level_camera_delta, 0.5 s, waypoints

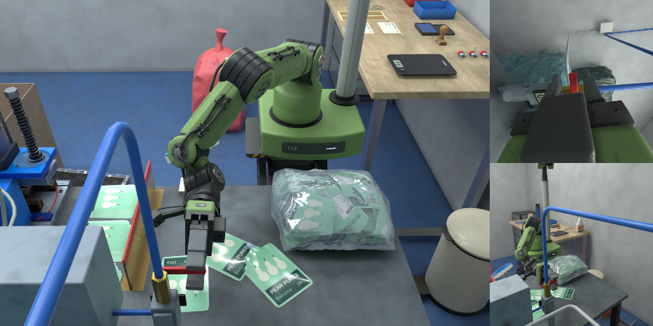R -82 579 436, 1 0 -100, 9 -100 0, 42. Camera 788, 0 63 78, 100 0 0

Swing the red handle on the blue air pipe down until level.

R500495536515501492534
